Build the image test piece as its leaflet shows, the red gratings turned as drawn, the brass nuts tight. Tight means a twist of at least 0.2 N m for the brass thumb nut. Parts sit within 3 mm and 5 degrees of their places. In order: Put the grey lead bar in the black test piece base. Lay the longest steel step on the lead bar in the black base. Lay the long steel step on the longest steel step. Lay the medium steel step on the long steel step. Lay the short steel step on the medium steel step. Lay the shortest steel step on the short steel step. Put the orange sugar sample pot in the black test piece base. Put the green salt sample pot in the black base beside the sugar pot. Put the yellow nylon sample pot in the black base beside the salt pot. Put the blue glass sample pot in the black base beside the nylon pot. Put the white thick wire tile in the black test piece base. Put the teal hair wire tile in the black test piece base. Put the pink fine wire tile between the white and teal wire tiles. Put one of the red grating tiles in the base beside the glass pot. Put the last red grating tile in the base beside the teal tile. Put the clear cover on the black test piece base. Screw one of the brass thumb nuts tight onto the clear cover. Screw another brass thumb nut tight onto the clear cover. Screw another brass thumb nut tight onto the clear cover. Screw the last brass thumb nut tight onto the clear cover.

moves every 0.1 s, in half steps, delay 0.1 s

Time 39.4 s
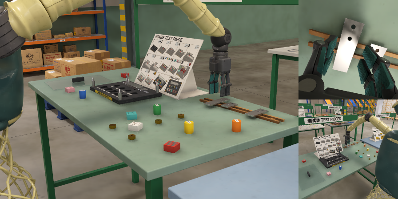C516 R572602632499600500560501420053e489473581

hold
hold
hold
hold
R496498502
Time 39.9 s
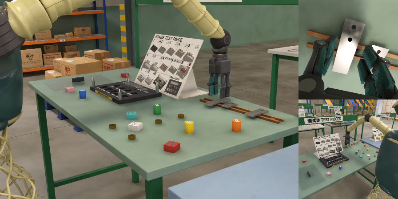C516 R572602633499600500560500420053e489474582

hold
hold
hold
R500512502
R500524502
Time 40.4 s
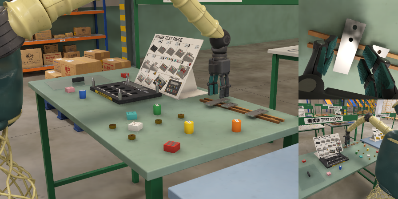C516 R571602633500600500560500420053e489474582

R498532500
R500530500
R500516500
hold
R498500500500500500460
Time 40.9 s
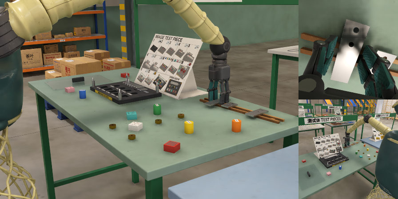C516 R571609633499600500560500420053e491478583

R498500500500500500460
R500500500500500500460
R500500500500500500490
R500500500500500500490
R500500500500500500490
R500498500
R500486500
R498470500
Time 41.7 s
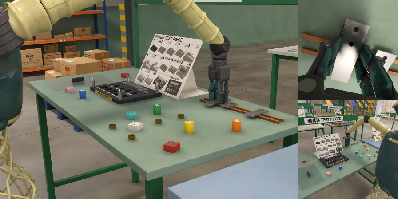C516 R571609633499600500560500420039e491478583

R498448500
R498436500
R498456500
R500484500
hold
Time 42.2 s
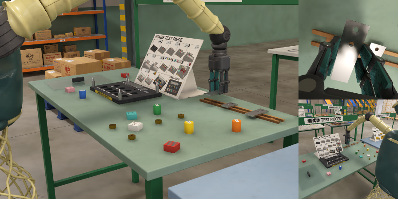C516 R571598633500600500560500420039e488471581

hold
hold
hold
R498496500
hold
